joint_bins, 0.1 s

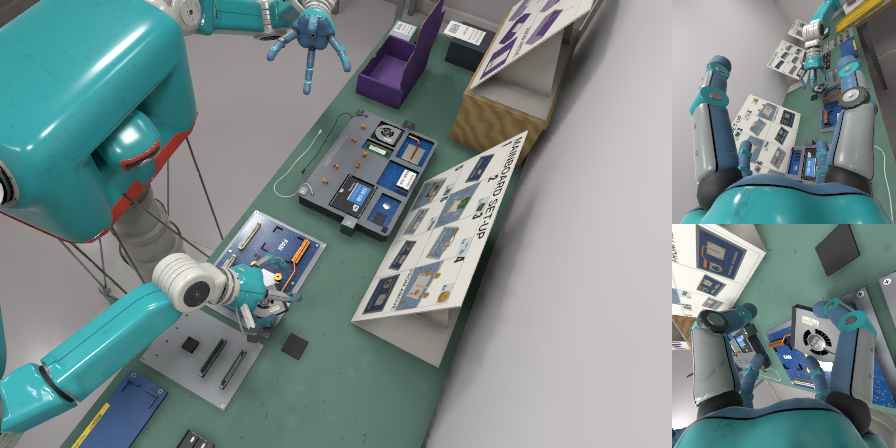R joints 63 63 -59 121 -116 53 73, 486 -139 96, 44 49 -75, -88 8 -46, 80, tips 0 -45 123, 48 0 123, 0 48 123, -45 0 123. L joints 17 58 16 128 -58 55 -118, 380 231 315, 31 -95 -7, -95 -31 5, 126, tips 0 73 123, 73 0 123, 0 -73 123, -73 0 123. Torso joints 376. Base. Camera 661 -440 866, -14 53 -84, 92 37 8

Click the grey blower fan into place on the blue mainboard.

132 104 125 132 102 161 171 131 128 128 128 128 128 128 128 128 128 128 128 128 128 128 128 128 128 128 128 255 128 128 128 128 128 128 128 128 128 128 128 128 128 128 128 128
